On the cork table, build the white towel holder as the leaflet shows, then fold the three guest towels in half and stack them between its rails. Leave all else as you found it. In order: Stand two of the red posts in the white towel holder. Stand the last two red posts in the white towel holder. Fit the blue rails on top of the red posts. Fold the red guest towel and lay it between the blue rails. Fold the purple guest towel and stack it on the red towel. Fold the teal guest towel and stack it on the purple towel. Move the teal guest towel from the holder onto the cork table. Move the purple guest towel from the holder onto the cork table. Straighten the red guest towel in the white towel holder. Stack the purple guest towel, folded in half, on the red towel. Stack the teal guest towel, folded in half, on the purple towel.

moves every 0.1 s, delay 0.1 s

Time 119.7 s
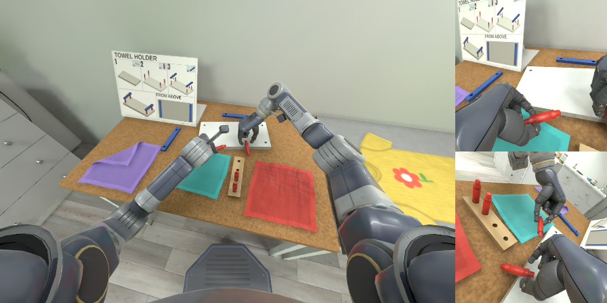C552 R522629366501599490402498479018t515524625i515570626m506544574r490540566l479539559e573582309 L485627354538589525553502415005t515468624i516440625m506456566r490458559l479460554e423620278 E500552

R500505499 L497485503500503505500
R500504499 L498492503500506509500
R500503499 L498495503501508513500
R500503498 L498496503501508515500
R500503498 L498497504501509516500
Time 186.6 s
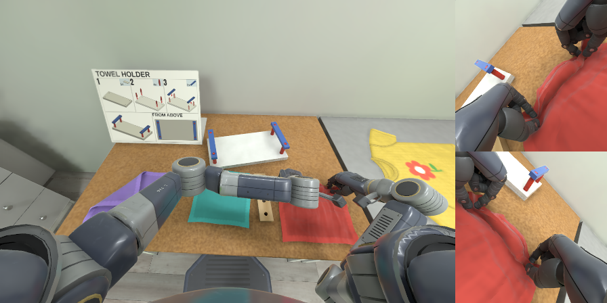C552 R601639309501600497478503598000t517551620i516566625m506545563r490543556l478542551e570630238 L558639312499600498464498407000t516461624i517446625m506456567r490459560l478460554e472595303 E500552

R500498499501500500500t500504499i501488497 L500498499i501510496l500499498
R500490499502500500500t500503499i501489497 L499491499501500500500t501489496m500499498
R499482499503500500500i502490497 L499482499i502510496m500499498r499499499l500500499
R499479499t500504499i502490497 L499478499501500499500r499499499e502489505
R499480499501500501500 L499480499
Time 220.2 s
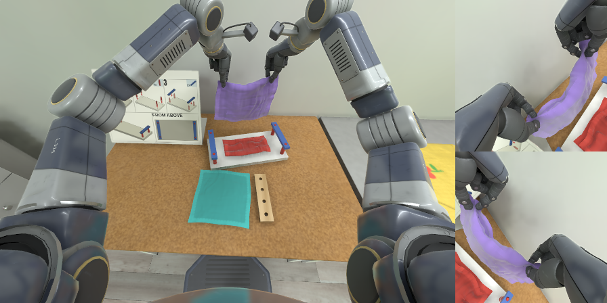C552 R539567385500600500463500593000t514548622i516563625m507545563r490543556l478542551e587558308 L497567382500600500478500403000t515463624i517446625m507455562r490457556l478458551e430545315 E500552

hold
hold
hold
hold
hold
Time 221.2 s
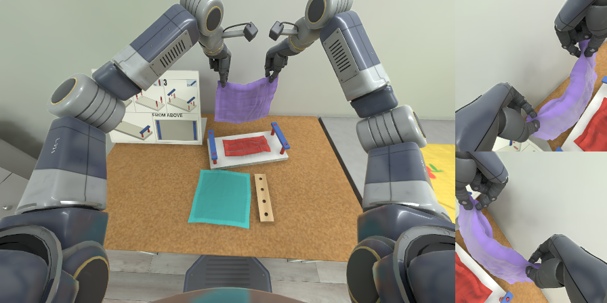C552 R539567385500600500463500593000t514548622i516563625m507545563r490543556l478542551e587558308 L497567382500600500478500403000t515463624i517446625m507455562r490457556l478458551e430545315 E500552

R499517498 L499522499
R499525499 L498530499e494515501
R499529499 L498534499e493516500
R499531498 L499536499e494519500
R499531498 L499536498e495520500
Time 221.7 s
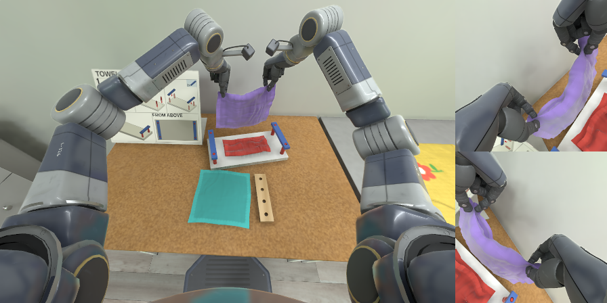C552 R539577385500600500463500593000t514548622i516563625m507545563r490543556l478542551e589565306 L496579382500600500478500403000t515463624i517446625m507455562r490457556l478458551e427551315 E500552

R499531495 L499534495
R501531490e507519492 L500532490
R503527481 L503527480
R505523471 L505523471
R506520465 L506520466
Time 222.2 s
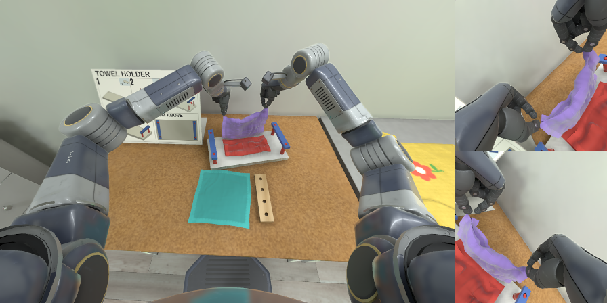C552 R539594381500600500463500593000t514548622i516563625m507545563r490543556l478542551e593576301 L497598378500600500478500403000t515463624i517446625m507455562r490457556l478458551e422561314 E500552

R506519464 L505519464e492510496
R506519465 L506519464e495509497
R505519465 L506519465e495509497
R506519465 L506519465e499509498
R506519465 L506519465
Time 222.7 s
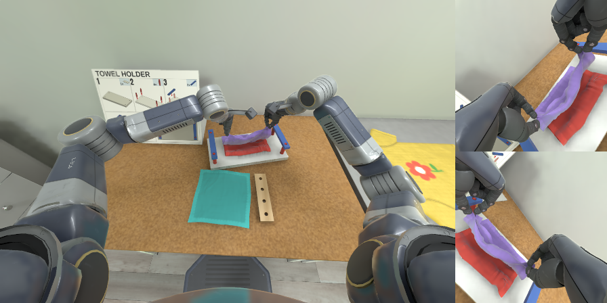C552 R543605362500600501463499593000t514548622i516563625m507545563r490543556l478542551e601589288 L500609359500600500478500403000t515463624i517446625m507455562r490457556l478458551e418567312 E500552

R506519465e509519471 L505519465
R505518466 L505518467
R504515473 L504515473
R503511480 L503511479
R502505489 L501505489
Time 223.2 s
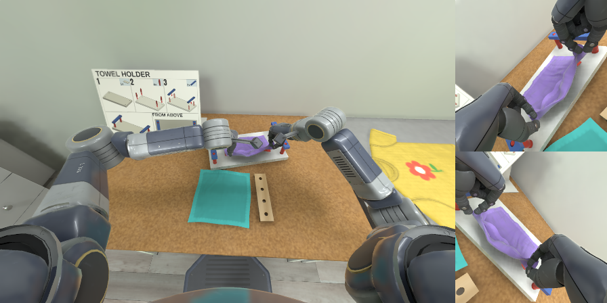C552 R545615345500600501463499593000t514548622i516563625m507545563r490543556l478542551e605600272 L503619342500600500478500403000t515463624i517446625m507455562r490457556l478458551e418574311 E500552

R500501496
L500500499
hold
hold
hold
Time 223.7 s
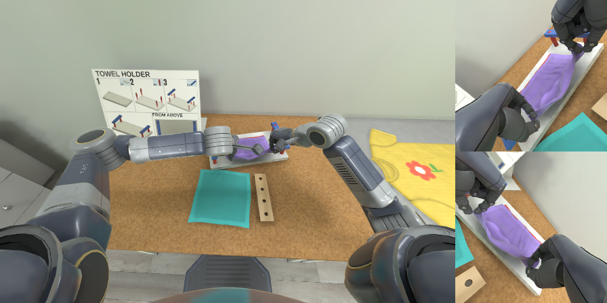C552 R546617342500600500463500593000t514548622i516563625m507545563r490543556l478542551e605602269 L503620339500600500478500403000t515463624i517446625m507455562r490457556l478458551e418575311 E500552

R498498511500498500500 L498497508500498500500e499496501
R496497524500496500500 L496495518500496500500e501493502
R493498534500495500500 L494495527500495500500e502494502
R492499539500495500500 L493497531500495500500e503497502
R493501538 L493500533500497500500e501498501
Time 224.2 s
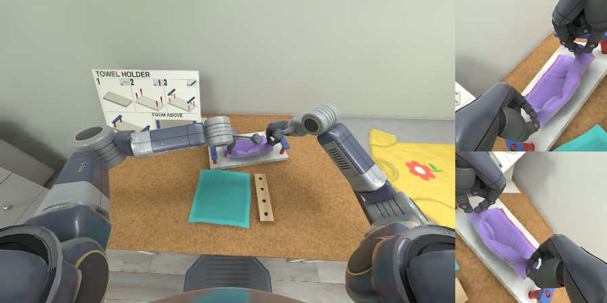C552 R544616354500600499457501590000t514548622i516563625m507545563r490543556l478542551e604598277 L502619348500600500484500401000t515463624i517446625m507455562r490457556l478458551e419573312 E500552

R494504534501499500500 L494502533
R494508531 L494505531
R495512526 L494510526
R498517510 L497515510
R500521492e501511489 L501519492e499509498
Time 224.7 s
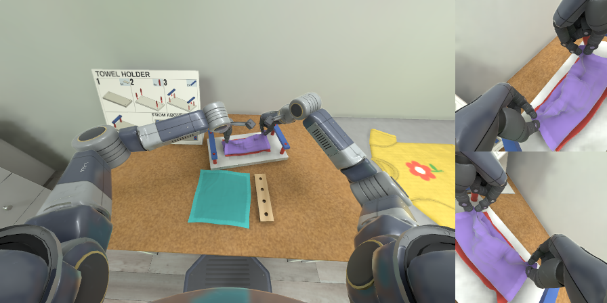C552 R541621371500600499456501590000t514548622i516563625m507545563r490543556l478542551e598594288 L499623365500600499485499401000t515463624i517446625m507455562r490457556l478458551e420574312 E500552

R503521481 L503519481e498509497
R504518478 L503516479
R502515485 L501513486
R500512495 L500510495
R499507500
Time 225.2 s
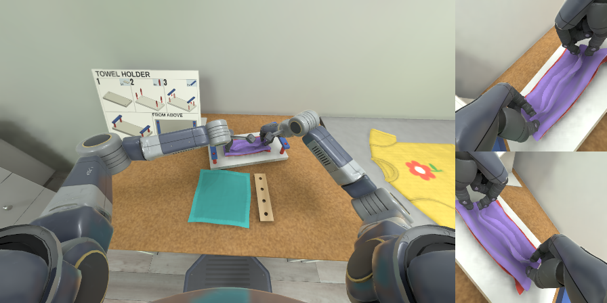C552 R543631364500600500456500590000t514548622i516563625m507545563r490543556l478542551e599602280 L500631358500600500485500401000t515463624i517446625m507455562r490457556l478458551e419579311 E500552

hold
Rt502503499
R500500499
Rt502502500
R499500501499500499500t501492502i500501500m500500502r500499502l500499501 L499501500498500500500t500501500i499498500m500500502r500501502l501501501
R498500503498500499500t501474503i499514501m500500504r500498506l501498505 L500501502497501500500t500517501i498481501m500501505r500501504l501501503
R498500503t500464502i499523501m500498508l500499506 L500501503t500528501i498472501m500501509r500502508l500502504
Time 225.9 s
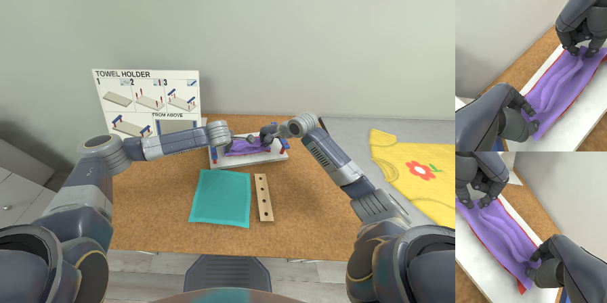C552 R543632364501600500456501590000t514546623i516562624m507545563r490542556l478542551e598602280 L500632358500600499485499401000t515463624i517446625m507455563r490458557l478458551e420579311 E500552

R499501502499499500500t500465500i499523501m500499509l501498507 L499500504t500529500i499469500m500501506l501502507
R499501502t500472498i500518500m500500507r500500502 L499500503t500524498i500474498
R499500502t500479497i500513499r500500502 L499500502499501501500t499518497i500483497m500500504r500500502l500501504
R499500503t500486497r500500502l500500501 L499500502t499513498i500490498r500500502l500500501
R499501503500499500500t500497499i501503499r500500503 L499500503t499503500i500499500
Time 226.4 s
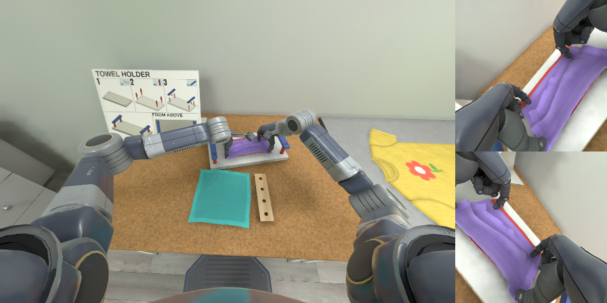C552 R542632366501600498455502589048t516503624i515587626m507544574r490540563l479539559e598601283 L500632360499600497484496401048t516496624i515409624m507457571r490460565l479461559e420579311 E500552

R498500503t500517502i501486500m500500498r500500501l500501499 L500500503t500487502i500515502m499500500r500500499l500500499
R498499503t501533500i502472498m500500497r500500498l501500497 L500499503t501471500i501529500m500500497r500500497l500500497
R498500502t502542495i503463493m500500497l501500497 L500499502501501500500t502460495i503539495
R499500502500499499500t502529494i502474494m500500497r500500497l501500497 L499500502t502468493i503531493m500500497r500500497l501499497
R499500502t501514497i501489497m500500497r500500497 L499500502t501482496i501516496m500500497r500500497l501499497
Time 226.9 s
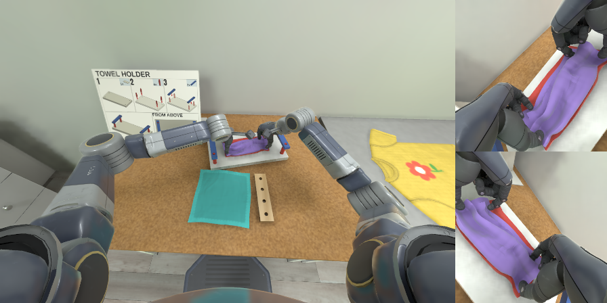C552 R541632368501600498454503589012t516526623i517564623m507544571r490540563l479539557e597600284 L500632361499600497483497402015t516475623i516433624m506457572r490460563l479461557e421579311 E500552

R498499502t499501501i499500502m500500497l500500498 L499499503t500497500i500502501m500500497
R498499503t499499501i499503502m500500497r500500497l500500498 L500499503500501499500t500500501i500499502m500500497r500500497l500500498
R499499503t499498501i499503502m500500497l500501498 L500499503t500501501i500498501m500500497l500500498
R499500502500499500500t499498501m500500497l500501498 L499500502i499499501m500500497r500499497
R499500502t499498501i499503501r499501499l500501499 L499499502t499501501i499499501m500499498r499499499l500499499
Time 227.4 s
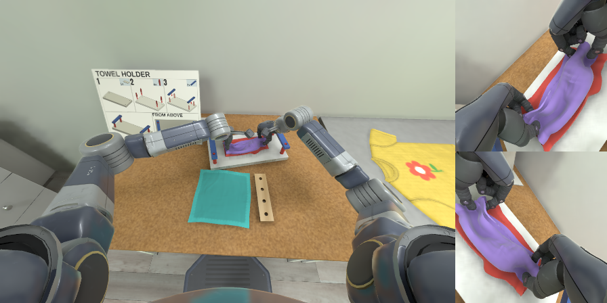C552 R541632369502600498453503588002t516534622i517558623m507544567r491540559l479540554e596599286 L500632363500600497482497402002t516466622i517441623m506457567r490460559l479460554e421579311 E500552

R499500503t499498501i499503501m500500501r499502501l500501501 L500499503500501500500t499502501i499499501m500499500l500499500
R499499501501500500500m500500503r500501502l500500502 L500499501m500500502r500500502l500500502
R503493492502502501500t499498501m500500504r500500503l500499503 L499494491502498500500m500500504r500500503l500501503e497496500
R506487484502504501500t500499501i500502501m500500503r500499503 L498488483503496500500m500500504r500500503e495494500
R503482491m499500503l501499502 L498483490502497500500i500499500m500500503r500500503l501501502e497493501
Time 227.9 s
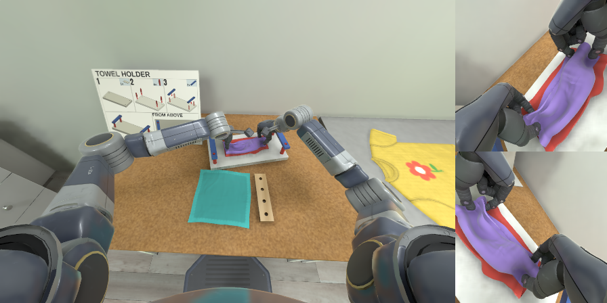C552 R541631369501600499454502589007t515531624i516561624m507544568r490541560l478540555e596599285 L500631363500600498482498402005t515468624i516439625m507456567r490459560l478460554e421578311 E500552

R499481504r500500502 L498481504t500501500m500500503l501500502e499491502
R497483511500500500500m500500502r500500502l501500502 L498483511r500500502
R498486510i499500500m500500502 L497486510500500500500
R498491505l500500501 L498491505m500500501l500500501
Rr500500501 Lr500500501
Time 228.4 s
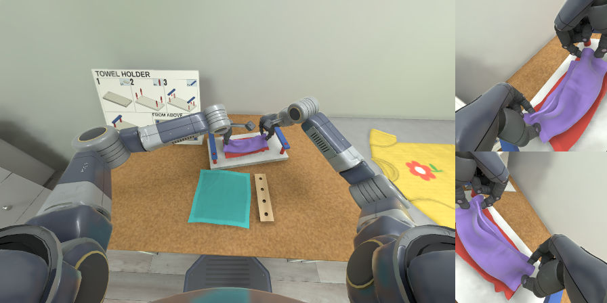C552 R542623370501600500456501590008t515530624i516563625m506544571r490541564l479539558e597596287 L499623364500600500485500401007t515469624i516438625m507456571r490459563l479460557e420574312 E500552

Rm500500501
Rt500492500i500509500m500500502r500500502l500500502 Lm500500501
Rt500484500i500517500 Ll500500501
Rt500479500i500522500
R500499499
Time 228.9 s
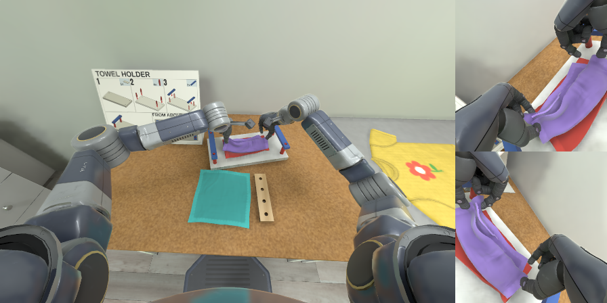C552 R541622371500600500456500590019t515523625i515571625m506544574r490541566l479539560e597595288 L499622365500600500485500401007t515469624i516438625m507456573r490459564l479460558e420573312 E500552

hold
hold
hold
hold
hold
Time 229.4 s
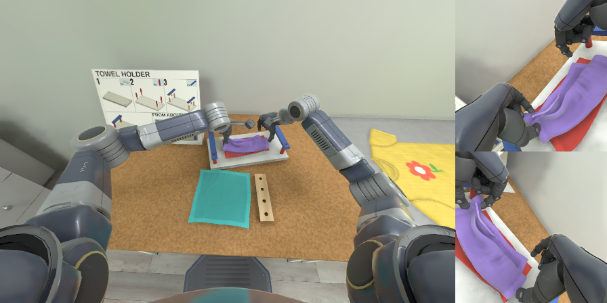C552 R542622371500600500456500590042t515508624i515586625m506544574r490541566l478539560e597595288 L499622365500600500485500401007t515469624i516438625m507456573r490459564l478460559e420573312 E500552

hold
L500505499
L500511498
L500514498
L499514499
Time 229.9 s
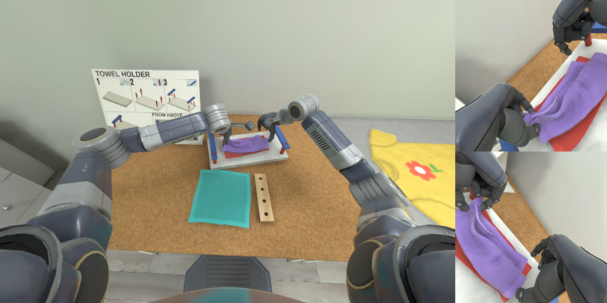C552 R542622371500600500456500590042t515508624i515586625m506544574r490541566l478539560e597595288 L499624365500600500485500401007t515469624i516438625m507456573r490459564l478460559e420575312 E500552

L499511499
L499509499
L500508499e501501500
L500507499
L500504499
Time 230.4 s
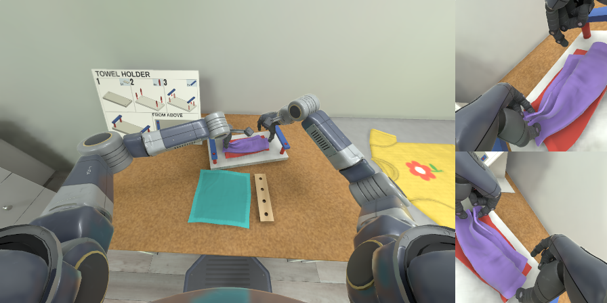C552 R542622371500600500456500590042t515508624i515586625m506544574r490541566l478539560e597595288 L499631365500600500485500401007t515469624i516438625m507456573r490459564l478460559e420578311 E500552

hold
hold
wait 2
Lt500501501i500499501r500501501
Lt500510503i499490503
L499499500t500527503i499473503m499500501
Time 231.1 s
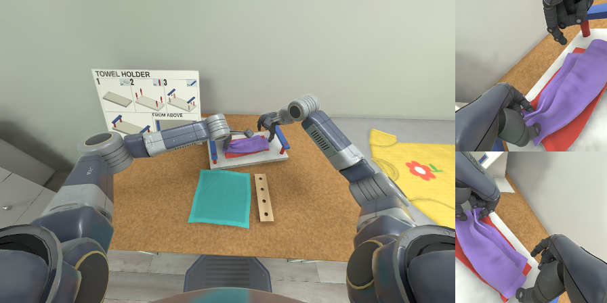C552 R542622371500600500456500590042t515508624i515586625m506544574r490541566l478539560e597595288 L499632365500600500485500401008t515470624i516437626m507456573r490460565l478460559e420578311 E500552

Lt500533500i499465499r500500501l501500501
Lt500532497i500472497m500500501
Lt500525495m500500501
Lt500517495
Lt500508497
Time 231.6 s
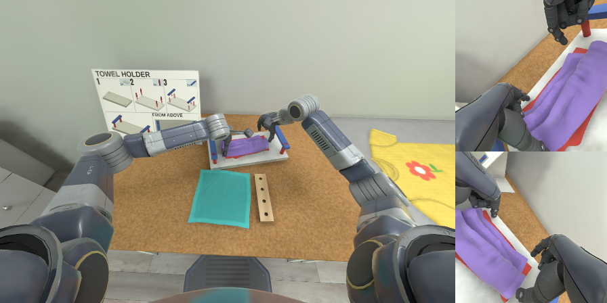C552 R542622371500600500456500590042t515508624i515586625m506544574r490541566l478539560e597595288 L499632365500600500485500401068t515511623i515400625m506456574r490460566l479461560e420578311 E500552

Lt500498501
Lt500494502
L500499500t500494502
hold
L499499500t500498501
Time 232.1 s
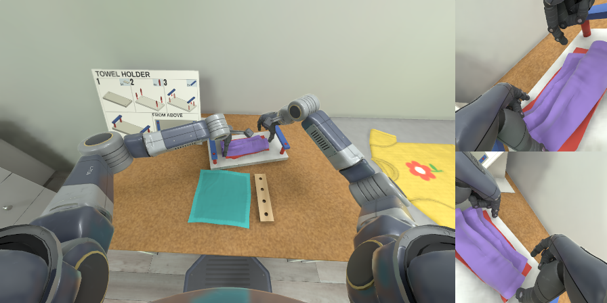C552 R542622371500600500456500590042t515508624i515586625m506544574r490541566l478539560e597595288 L499632365500600500485500401068t515510623i515399625m506456574r490460566l479460560e421578311 E500552

L499499500
L499498500
L500493499
L500488499
L500482499
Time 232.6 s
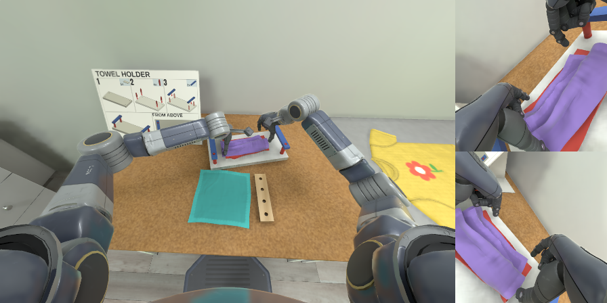C552 R542622371500600500456500590042t515508624i515586625m506544574r490541566l478539560e597595288 L499630365500600500485500401066t515509624i515399625m506456574r490460566l479460560e420578311 E500552

L500478499
L499477499
L499477499e500487503
L499481499e500487503
L500485499
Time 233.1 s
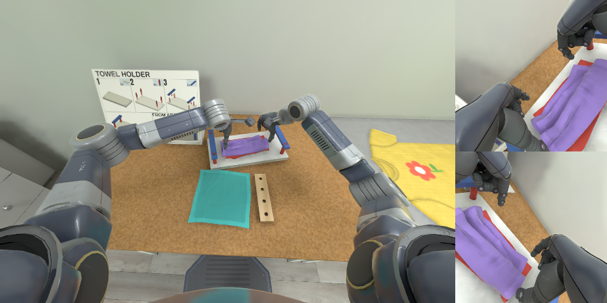C552 R542622371500600500456500590042t515508624i515586625m506544574r490541566l478539560e597595288 L499619365500600500485500401066t515509624i515399625m506456574r490460566l479460560e420572312 E500552

L500491499
hold
hold
hold
R500500496498499499500 L500502493498500500500
R502500493496497498500e502491504 L501504486494501501500
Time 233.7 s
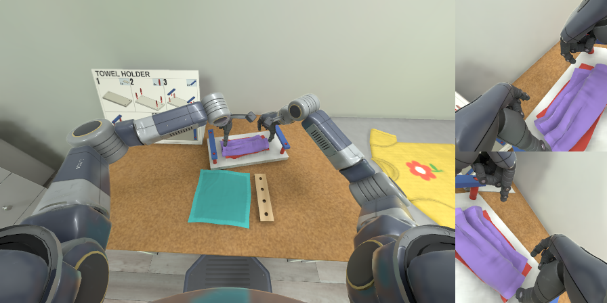C552 R542622371501600499456501590042t515508624i515586625m506544574r490541566l478539560e597595288 L499616365500600499485499401066t515509624i515399625m506456574r490460566l479460560e420570313 E500552

R503499489493495496500 L503506479491502502500
R504499486490494494500 L504507474488502502500
R504500485489494493500 L505508472487502502500
R504501486489494493500 L504508474488502502500
R503502489492495495500 L502507481491502501500
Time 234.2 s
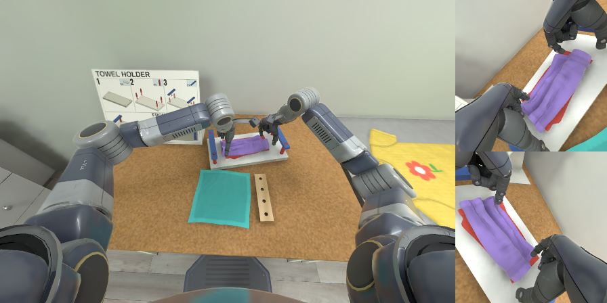C552 R544622364511598484448519583042t515508624i515586625m506544574r490541566l478539560e598590291 L501620352496598480482480404066t515509624i515399625m506456574r490460566l479460560e422571313 E500552

R502503492495497497500 L501507488494502501500e503501501
R500507495497498498500 L500509493e501502500
R500511497 L500511497e501506499
R500512498 L500512499e501506499
R500511498 L500511498
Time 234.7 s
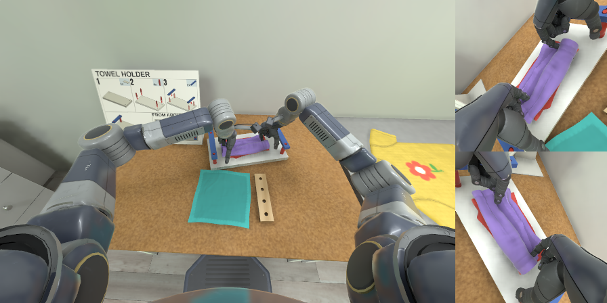C552 R545626361516596477446528579042t515508624i515586625m506544574r490541566l478539560e597588293 L501625347494596473480472406066t515509624i515399625m506456574r490460566l479460560e423573313 E500552

R501506492 L501506493
R502501484 L501502488
R503499480 L502500484
R502499480 L503499484i501499500
R502499482 L502499488
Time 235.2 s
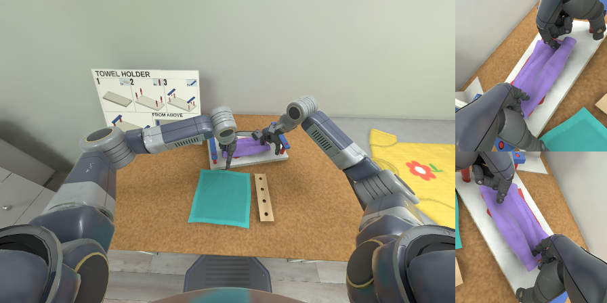C552 R546628355516596478446528579042t515508624i515586625m506544574r490541566l478539560e599592288 L502627342494596473480473406066t515509624i515399625m506456574r490460566l479460560e423575312 E500552

R501499486 L501499493i500499500
R499499498e501497501 L499499501
R497498509e497493509 L498498507
R497491509e497492510 L498491507
R498483503e499491508 L499483502
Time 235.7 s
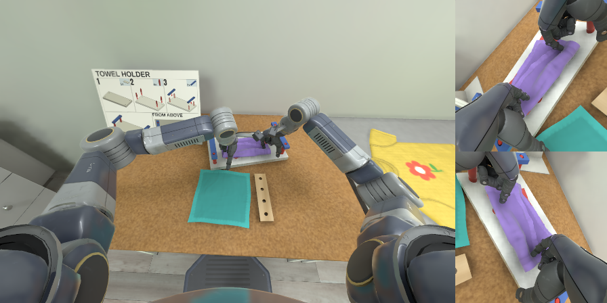C552 R546628353516596477446528579042t515508624i515586625m506544574r490541566l478539560e600592287 L502627342494596473481472406066t515509624i515399625m506456574r490460566l479460560e423576312 E500552

R499475499e501488507 L500475499
R500471498e501486508 L500471498
R500474499e501487507 L500474499
R499480499 L499481499
R499489499 L499490499
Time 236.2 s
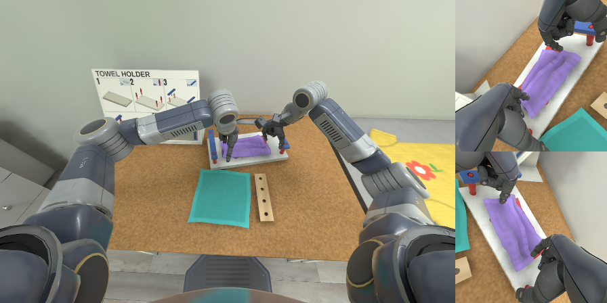C552 R546615353516596478445528579042t515508624i515586625m506544574r490541566l478539560e601586290 L503614342494596473480473406066t515509624i515399625m506456574r490460566l479460560e424569314 E500552

L499496499
hold
hold
L499505505500497500500
R500501500 L499510512500495500500e504501501
R500507503500497500500 L498515517500493500500
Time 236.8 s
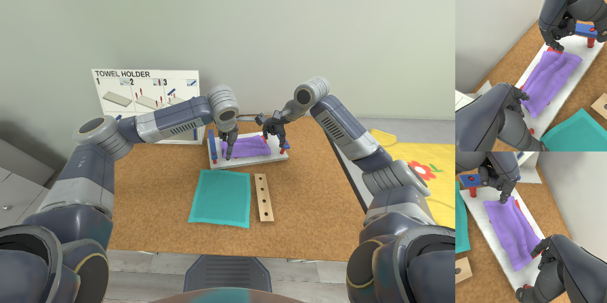C552 R546613353516596477446528579042t515508624i515586625m506544574r490541566l478539560e601585291 L502613343495596473482472406066t515509624i515399625m506456574r490460566l479460560e424569314 E500552

R501514506500493500500 L498518520500492500500
R501519507500491500500 L498517516500493500500
R502521507500491500500 L499513510501495500500
R501518504501494500500 L499512505
R500515501 L499512500
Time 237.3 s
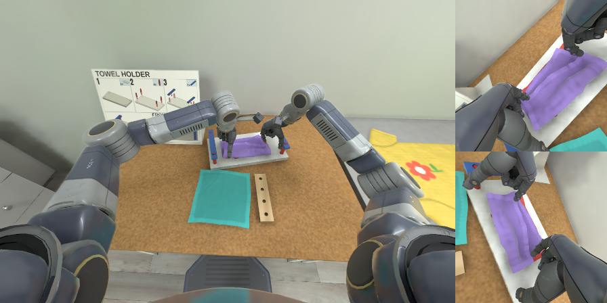C552 R547621357519596479436528572042t515508624i515586625m506544574r490541566l478539560e599588291 L502622352498596472494472404066t515509624i515399625m506456574r490460566l479460560e427572314 E500552

R500514500500500500500 L499512499
R499513500 L499510500
R497507506 L498506504
R495502511 L496502508e499498500
R493499515 L495499509500500499500e499495501
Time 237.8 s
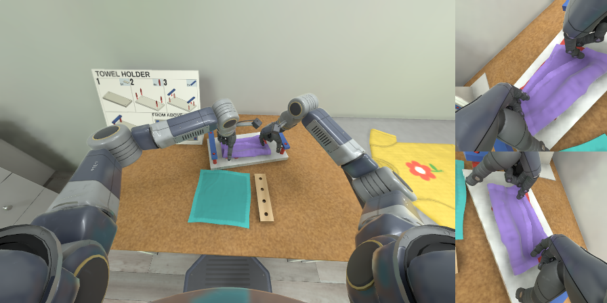C552 R547629359519596479435528571042t515508624i515586625m506544574r490541566l478539560e598591290 L502628354498596473494473404066t515509624i515399625m506456574r490460566l479460560e427575314 E500552

R493499516 L495499508e499499500
R493499516 L497499504
R494499515 L499499501
R494499514e491491511
R495497513 L499498499
